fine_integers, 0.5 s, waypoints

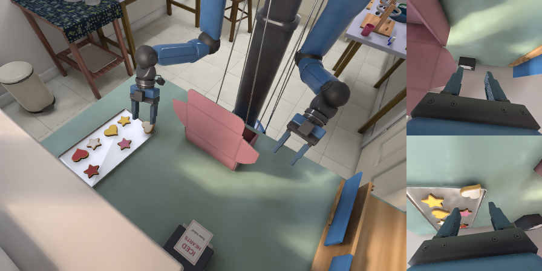R 489 -272 71, 48 14 -86, -16 98 7, 64. L 441 233 166, 77 -21 -60, 26 96 0, 50. Base. Camera 847 145 722, -51 -23 -83, -48 88 5
48937,-27198,7110,-1831,26134,1527,6429,44066,23321,16604,2937,21996,-1498,4978,0,0,0

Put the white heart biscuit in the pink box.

49012,-27162,4149,-1553,25909,1350,6429,44057,23321,16610,2937,21995,-1498,4978,11,-20,-2
